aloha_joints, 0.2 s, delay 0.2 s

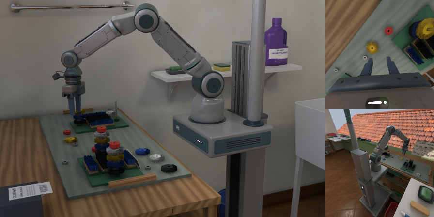R joints 5 38 -22 88 15 57 12, 595 -190 1019, 0 -1 -100, -67 -74 1, 40. Torso joints 575. Base. Camera 896 1451 1465, -38 -89 -26, -92 40 -2
[0.083, 0.666, -0.376, 1.533, 0.262, 0.990, 0.202, 0.36, 0.575, 0.000, 0.000, 0.000]

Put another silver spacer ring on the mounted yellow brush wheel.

[-0.043, 0.736, -0.357, 1.561, 0.293, 0.893, 0.371, 0.34, 0.575, 0.000, 0.000, 0.000]
